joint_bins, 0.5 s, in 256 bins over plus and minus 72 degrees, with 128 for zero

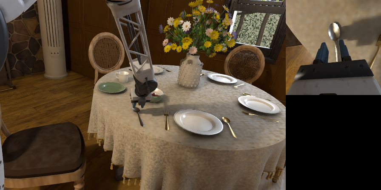R joints -14 6 41 96 51 22 -83, 787 248 67, 30 37 -88, 78 -63 0, 34. Camera 32 -299 537, 75 52 -41, 60 -80 9

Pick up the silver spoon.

130 126 132 129 131 127 124 91
